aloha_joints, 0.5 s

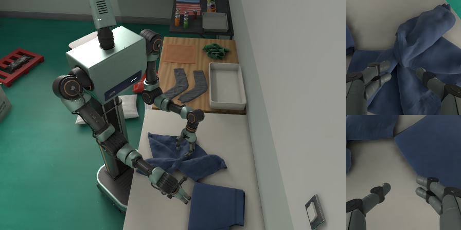R joints 30 -8 63 14 -88 4, 589 -89 111, 7 35 -93, 100 -2 6, 44, tips 0 -31 145, 12 30 147, -12 29 147. L joints 1 -8 102 14 -103 4, 424 112 113, 0 -38 -93, -100 0 0, 44, tips 0 31 145, 12 -30 147, -12 -30 147. Torso joints 832. Base. Camera 932 -550 1336, -44 50 -74, 74 67 1
[0.026, -0.139, 1.788, 0.253, -1.804, 0.067, 0.35, 0.000, 0.031, 0.145, 0.012, -0.030, 0.147, -0.012, -0.030, 0.147, 0.523, -0.134, 1.107, 0.240, -1.540, 0.073, 0.35, 0.000, -0.031, 0.145, 0.012, 0.030, 0.147, -0.012, 0.029, 0.147, 0.832, 0.000, 0.000, 0.000]

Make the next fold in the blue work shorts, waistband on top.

[0.027, -0.140, 1.787, 0.250, -1.804, 0.066, 0.35, 0.000, 0.031, 0.145, 0.012, -0.030, 0.147, -0.012, -0.030, 0.147, 0.524, -0.133, 1.105, 0.242, -1.539, 0.073, 0.35, 0.000, -0.031, 0.145, 0.012, 0.030, 0.147, -0.012, 0.030, 0.147, 0.832, -0.002, -0.050, 0.175]
